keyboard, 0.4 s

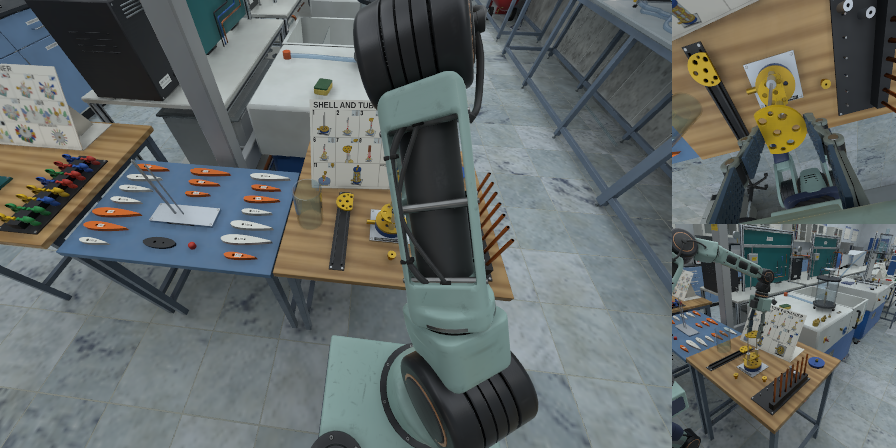R 191 473 500, -3 97 -25, 99 0 -12, 58. Base. Camera 704, 0 81 59, 100 0 0

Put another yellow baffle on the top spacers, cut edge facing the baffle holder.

> f6 x9
